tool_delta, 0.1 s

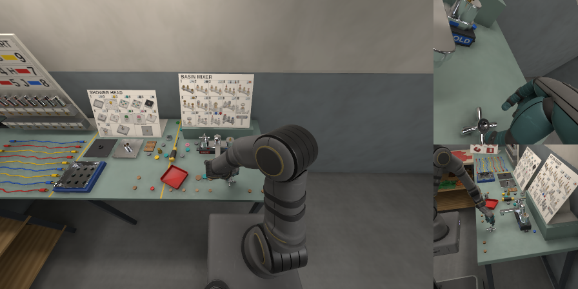R 73 660 345, 0 100 0, 84 0 54, 23, tips 13 15 104, 12 64 106, 5 37 62. Base. Head 0 50. Camera 1527, 0 77 64, 100 0 0

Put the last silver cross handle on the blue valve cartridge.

R500501525500500498501t500500500i500500500m500500500 B500500500
